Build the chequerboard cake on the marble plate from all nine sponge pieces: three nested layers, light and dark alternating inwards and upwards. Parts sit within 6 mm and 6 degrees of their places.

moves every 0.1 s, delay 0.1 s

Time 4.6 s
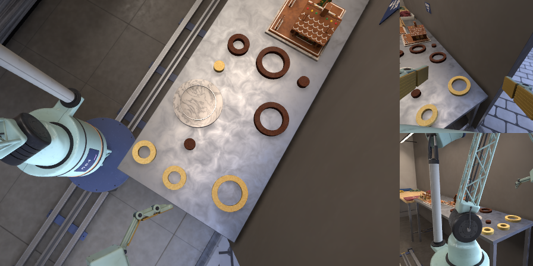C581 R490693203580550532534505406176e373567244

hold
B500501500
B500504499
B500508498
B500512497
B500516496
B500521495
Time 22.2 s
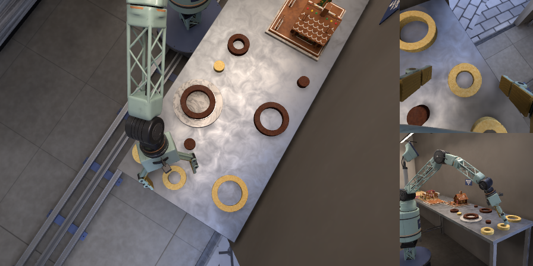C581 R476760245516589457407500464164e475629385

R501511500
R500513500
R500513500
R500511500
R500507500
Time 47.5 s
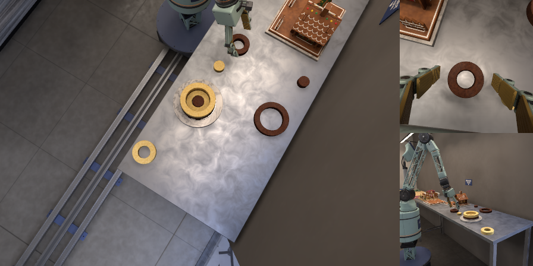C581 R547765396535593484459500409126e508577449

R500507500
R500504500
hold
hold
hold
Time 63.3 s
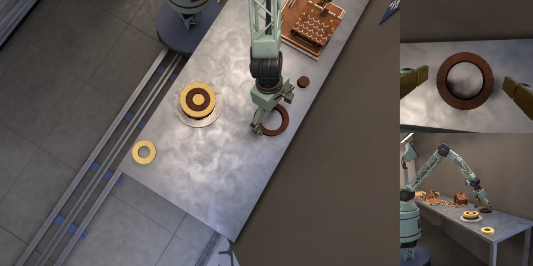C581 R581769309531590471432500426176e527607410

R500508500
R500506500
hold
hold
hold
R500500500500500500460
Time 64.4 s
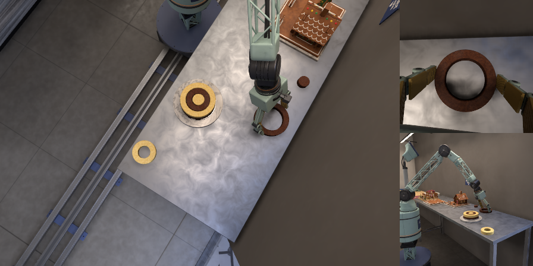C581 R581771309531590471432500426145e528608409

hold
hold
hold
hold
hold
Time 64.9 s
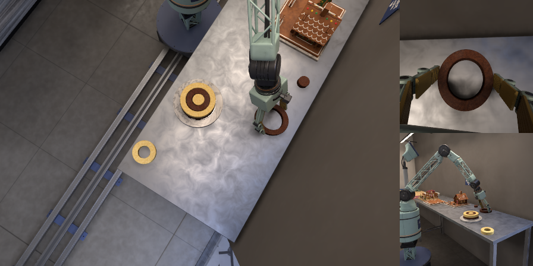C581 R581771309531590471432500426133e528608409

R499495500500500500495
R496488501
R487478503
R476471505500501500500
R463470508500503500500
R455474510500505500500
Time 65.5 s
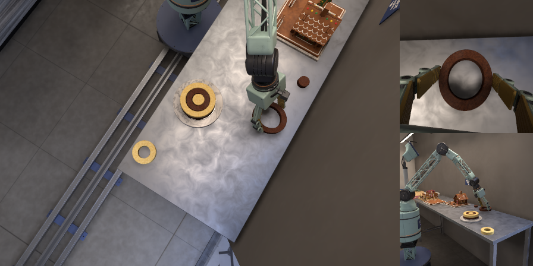C581 R573761310531590470431499427130e521599416

R450478511501506500500
R449481512501506500500
R448485511501507500500
R447488512501507501500
R446491512501507501500
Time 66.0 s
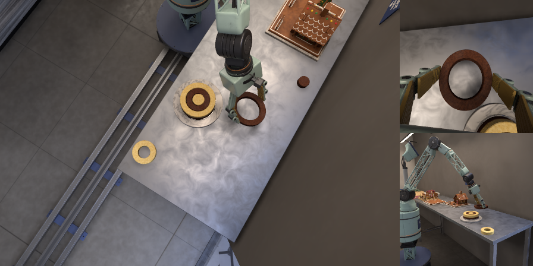C581 R546750316529590466423500436129e506589427

R445492512501507501500
R445494512501507501500
R446496512501507502500
R448499512501506502500
R453502511501504502500
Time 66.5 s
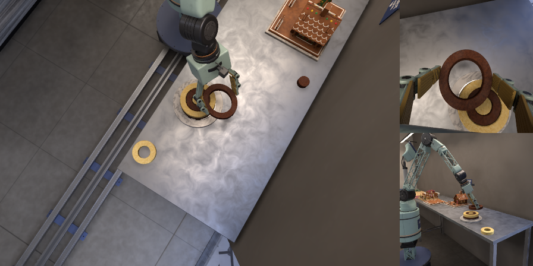C581 R517746323525589463416500446129e492583434

R461504509
R471507507502501501500
R482509504
R490509502
R497506501
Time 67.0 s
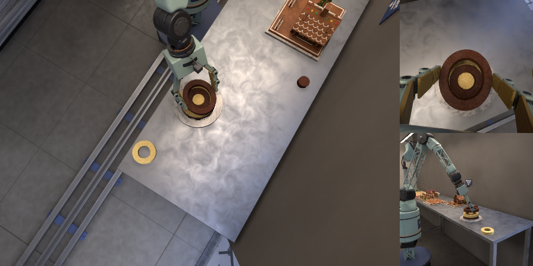C581 R501749326524590463415501448129e485583434

hold
hold
hold
R500503500
R500506500
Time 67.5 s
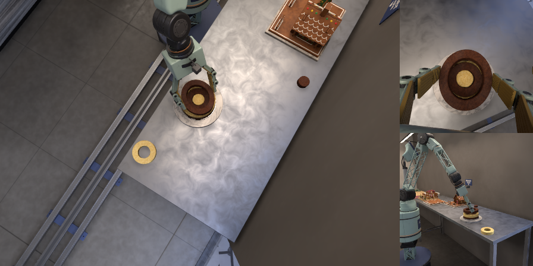C581 R501750327523590464415500448129e486584433

R500508500
R500506500
R500504500
R500503500
hold
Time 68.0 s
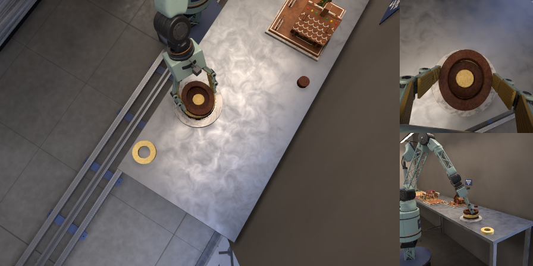C581 R501753326523590464415501448129e485585431

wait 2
R500500500500500500534
R500499500
hold
R499497500
R499494500
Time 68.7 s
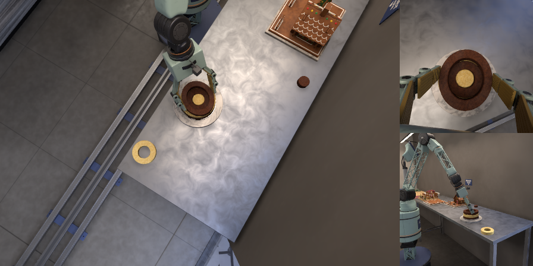C581 R501753326523590464415500448129e485585432

R497490498
R490485490500501500500
R481482482500502500500
R472485473500503500500
R465491466499505500500
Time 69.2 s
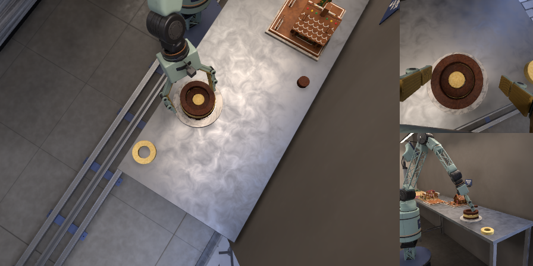C581 R493745319522590463413501450164e482584433

R462497462499506500500
R461500462499507500500
R462504462498508501500
R462507463498509501500
R462509463498509501500
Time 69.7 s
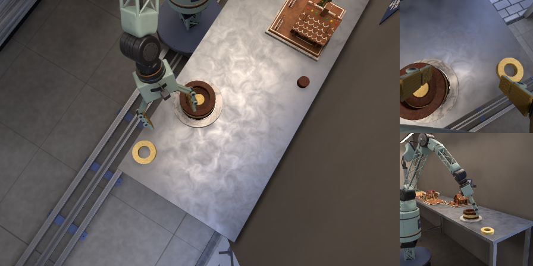C581 R472746299517590461408501462164e473593421

R462511462498509501500
R464513463497508501500
R464514464497508501500
R466515467498506501500
R470516470498505501500
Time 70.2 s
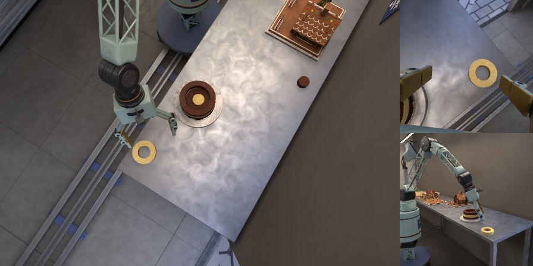C581 R452752280512590459403501474164e464606407

R476517476
R484515483
R491512490
R496509495
R499505498
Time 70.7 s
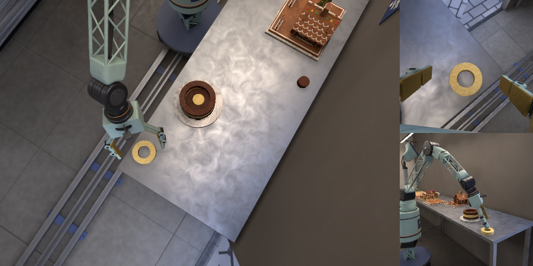C581 R444759272511590458403501476164e459614400

hold
hold
R500503500500500500462
R500506500
R500511500
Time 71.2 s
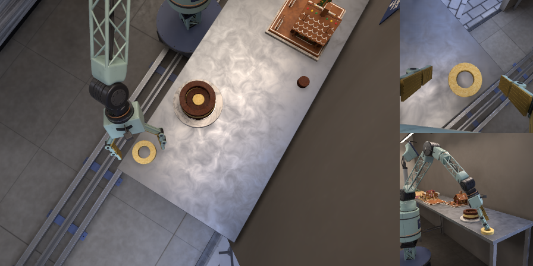C581 R444761272511590457403500477151e459614400

R501513501
R501513500
R500510500
R500506500
R500504500
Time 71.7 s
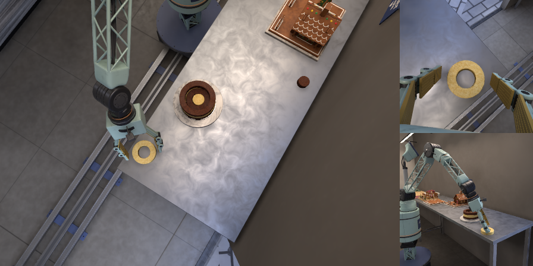C581 R444767272511590457403500477126e459617397

hold
hold
hold
R500500500500500500465
hold
hold
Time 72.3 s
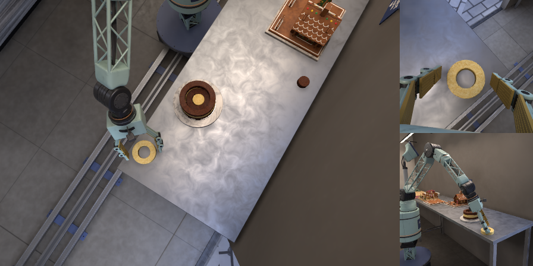C581 R444767272511590457403500477124e459617397

hold
hold
hold
hold
hold
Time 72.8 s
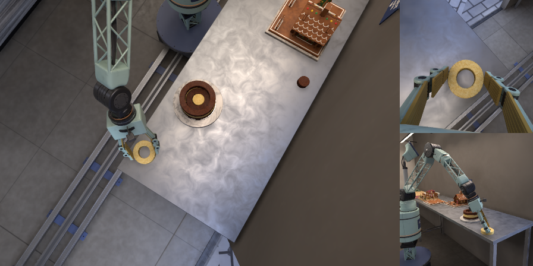C581 R444767272511590457403500477092e459617397

hold
hold
R500494501500500500497
R502487503500500500497
R509476509
R517470516500499501500
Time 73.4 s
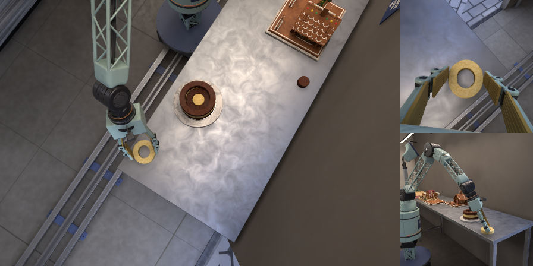C581 R445763273511590457403500477090e460613400

R525467524500497501500
R531469530500495500500
R535473533501493499500
R537476535501492499500
R538479536502492499500
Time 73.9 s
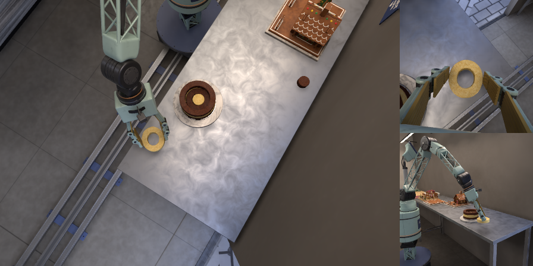C581 R460747288513589456405499469089e469597417

R539482537502492500500
R539484537502491499500
R540486537502491499500
R539488538502492499500
R540491538502492499500
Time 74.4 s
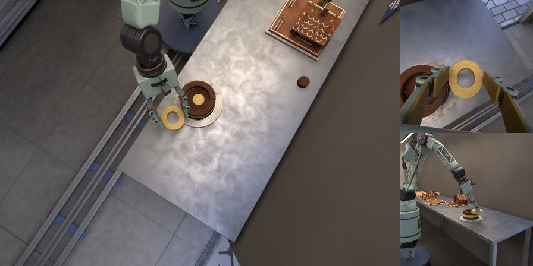C581 R481738307518589458410498456089e479585433

R538495537502493499500
R535499533502495499500
R528505527
R521509520
R512511511
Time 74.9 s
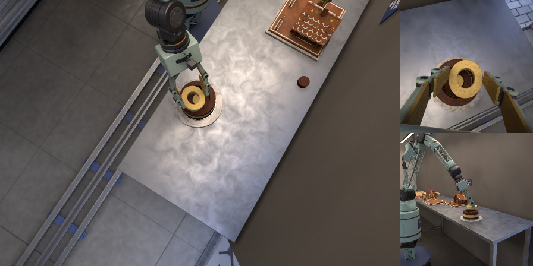C581 R498737325521589460414498450089e486579442

R506509505
R502506501501499499500
hold
hold
hold
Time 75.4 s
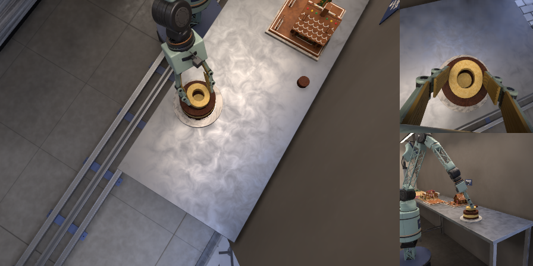C581 R501740327522589461414499449089e486580441

R499504500
R498507500
R498510500
R499510500
R500510500
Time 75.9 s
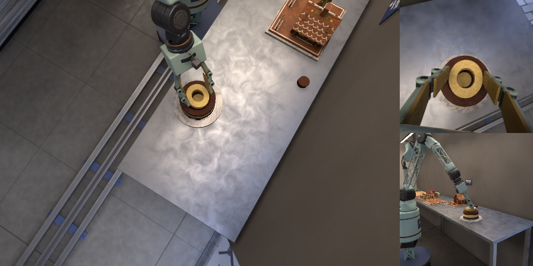C581 R500744327522590462414499449089e486581438

R500509500
R500506501
R500505501
hold
hold
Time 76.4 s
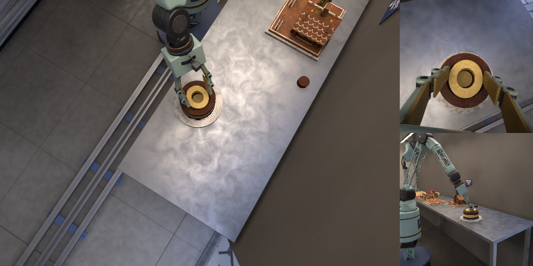C581 R500747327522590461414500449089e486582436

hold
R500499500500500500525
hold
R500498500
R500498500
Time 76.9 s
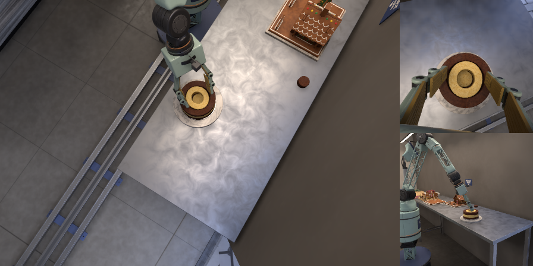C581 R500747327522590461414499449113e486582436

R501494500
R505490501
R516482503500499500500
R528478506
R541481509500497500500
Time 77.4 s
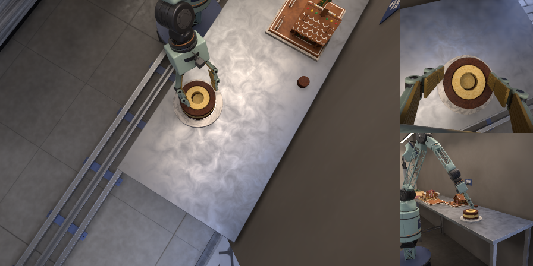C581 R507740328523590462414500448114e489579442

R550487510500494500500
R554493511501492500500
R555497512501491500500
R556501511501490499500
R556503511501489499500
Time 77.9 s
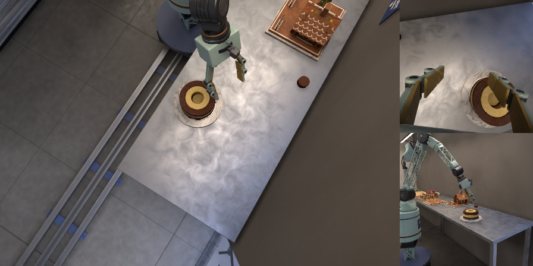C581 R535736334526590466422498437114e501577446

R555505511500489499500
R556506512500488498500
R555508512501488498500
R554509511501488498500
R555510512501488498500
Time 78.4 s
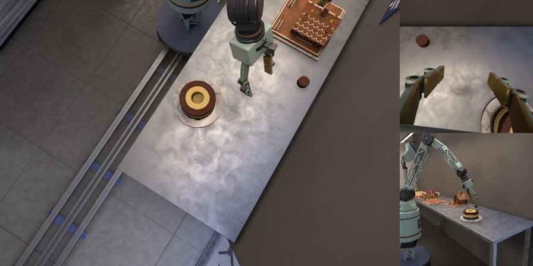C581 R565740340532591472437498423114e513580444

R555512511501488499500
R555513511501489499500
R554514511501490498500
R554515512500491498500
R553517511500492498500
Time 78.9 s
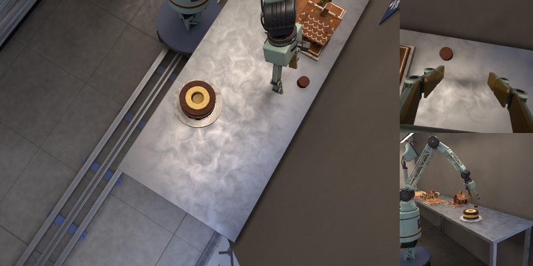C581 R594747347535591480452499412114e528586438

R550518510500493498500
R544519509501495498500
R536518507500497498500
R526516505
R515514503
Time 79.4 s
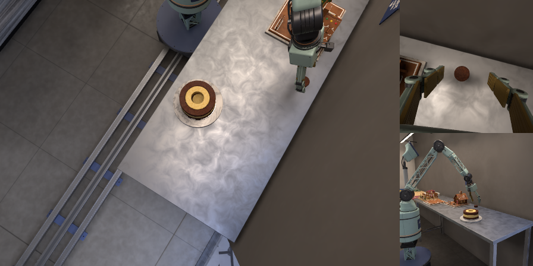C581 R616757351537591482459499409114e542593434

R507510501
R502505500
hold
hold
R500503499500500500462
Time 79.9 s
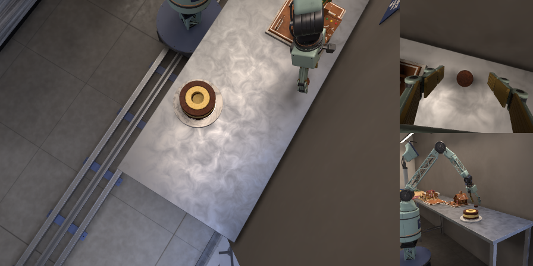C581 R618759352538591482459499409114e543595433

R501507500
R502511500
R501512500
R500512500
R500509500
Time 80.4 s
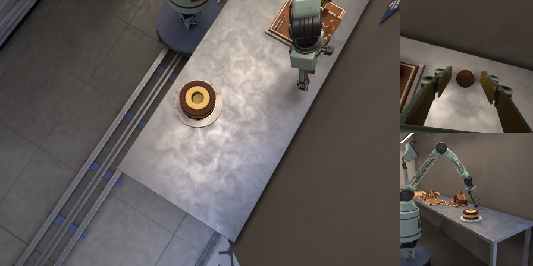C581 R618765351538591482459499409076e545597430

R500506500
R500504500
hold
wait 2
R500500500500500500470
hold
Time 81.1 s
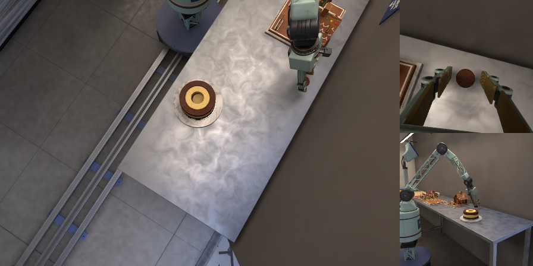C581 R618767351538591482459499409076e546598429

hold
hold
hold
hold
hold
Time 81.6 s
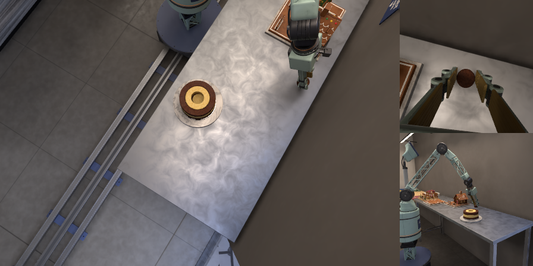C581 R618767351538591482459499409047e546598429

hold
hold
R501500500500500500497
R501500500500500500496
R500500500500500500509
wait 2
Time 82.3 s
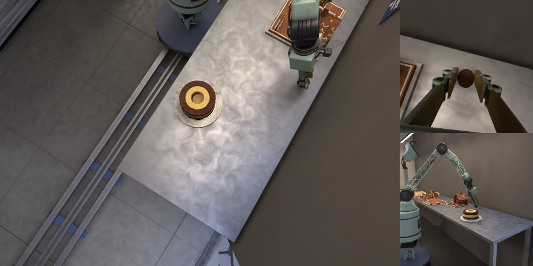C581 R618767351538591482459499409044e546598429

hold
hold
R499495500500500500497
R497488499
R489478498
R480473496501501500500
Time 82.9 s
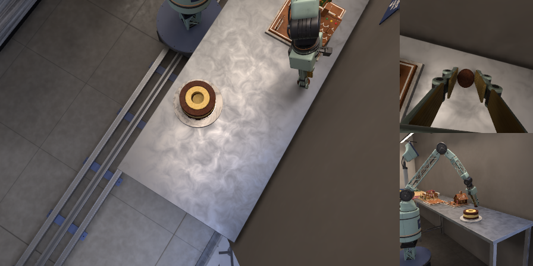C581 R617763351538591482459499409044e543596432

R468470493501503500500
R460473491501504500500
R454476490500506500500
R452480490500507500500
R451483490500508501500
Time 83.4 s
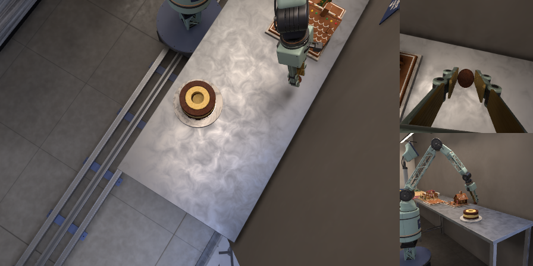C581 R597749347538590480452500412043e528586438

R450485489501509501500
R450487489501510501500
R449488488500510502500
R449490489500511502500
R448491490500511502500
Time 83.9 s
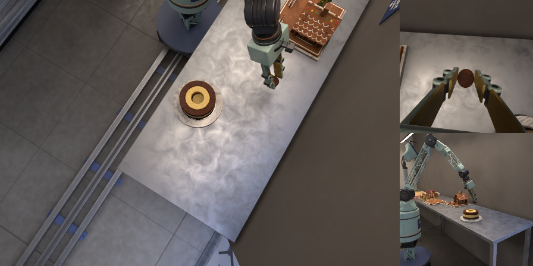C581 R571740341534590474438501421043e514580443

R448493489500511502500
R448493488500511501500
R448494489500510501500
R448496489500510502500
R448497489500510502500
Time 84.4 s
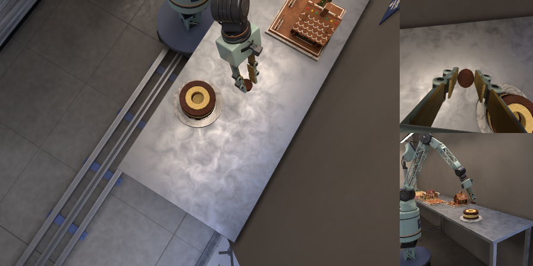C581 R543736336529590468424501435043e502578446

R448498489500509502500
R447499489500508502500
R448501489500507502500
R451503490500506502500
R457505491500504502500
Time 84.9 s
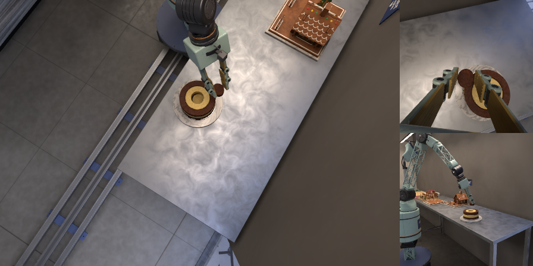C581 R515735330524590465416501446043e491578445

R466509493
R474510494
R485509496500501501500
R492508498
hold
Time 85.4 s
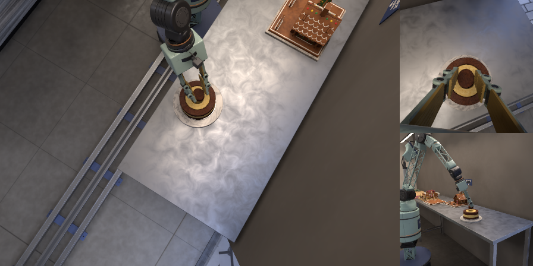C581 R501739327523591465415501448043e486580440

hold
hold
R500500500500500501500
hold
hold
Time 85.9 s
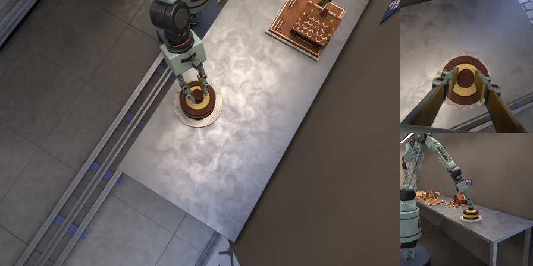C581 R500740327522591464414500448043e486580440

R500504500
R501508500
R500510500
R500510500
R500510500
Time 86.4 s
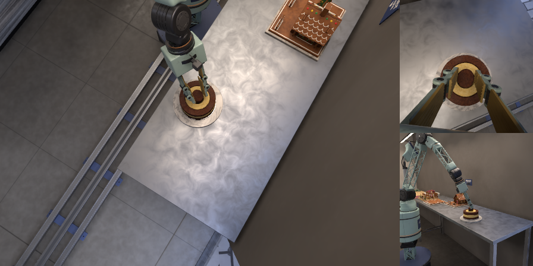C581 R500743327522591464414500448043e486581438

R500510500
R500507501
R500505501
R500502500
hold
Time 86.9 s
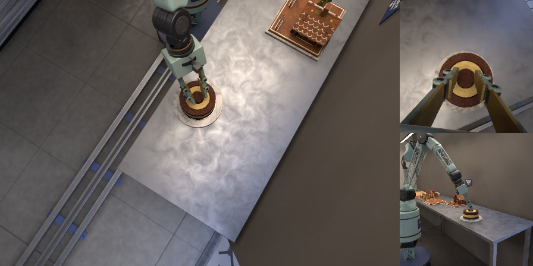C581 R500747327522591464414500448043e486583436

hold
hold
R500500500500500500540
R500499500500500500540
R500498500500500500540
R500498500500500500540
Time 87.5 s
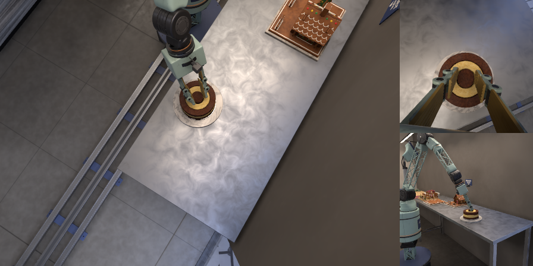C581 R500747327522591464414500448056e486582436

R500495500500500500540
R500491501500500500540
R498480504500500500540
R496469507500500500540
R492460513500500500540
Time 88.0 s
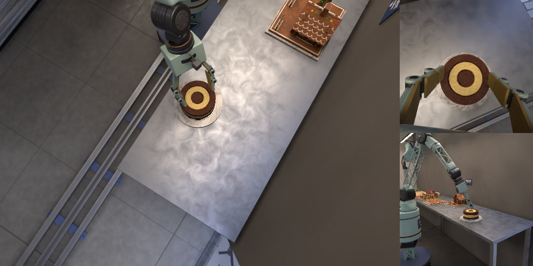C581 R499738328522591464414500448128e486579443

R489459518500500500540
R487462521500500500534
R487468521
R489477518
R491483515
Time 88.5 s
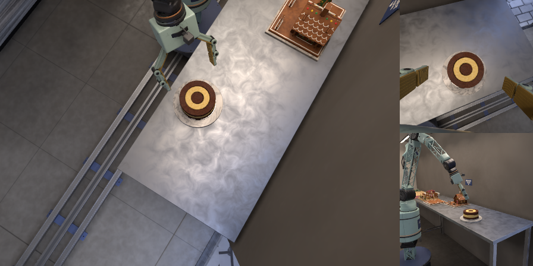C581 R493719339522590463414499448176e484570462

R493489510
R495493506
hold
R500499500501500500500
hold
